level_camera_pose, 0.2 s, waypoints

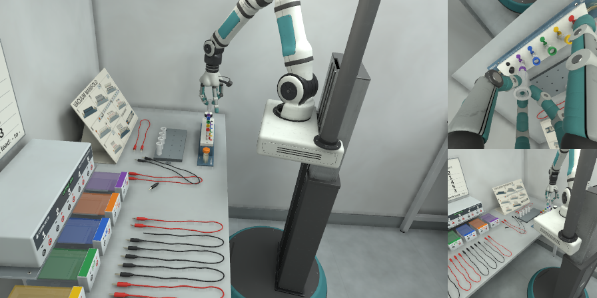R -7 645 1423, 0 100 0, -100 0 -1, 16, tips 0 -15 145, 100 -33 140, 9 13 146, -9 13 146, -90 -29 145. Base. Camera 843, 5 53 84, 100 -9 0
R498661606500600500400500499016t500500500i500500500m500500500r500500500l500500500 B500500500

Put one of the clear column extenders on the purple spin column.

R498661606500600500400500499001t500525482m485479484r515479484
